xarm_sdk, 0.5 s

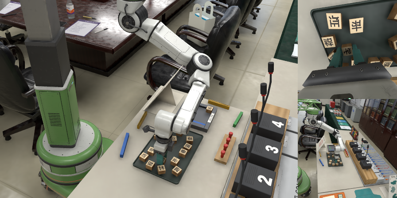R 484 -417 31, 0 0 -100, 37 93 0, 33. Base. Camera 429 -1313 1042, -1 80 -61, 100 3 3
arm.set_servo_cartesian([484.1, -416.6, 30.9, 179.9, -0.2, 158.2])
arm.set_gripper_position(297)
base.move(0.0, 0.0, 0.0)

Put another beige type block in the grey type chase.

arm.set_servo_cartesian([484.4, -416.8, 30.4, 179.9, -0.2, 158.2])
arm.set_gripper_position(207)
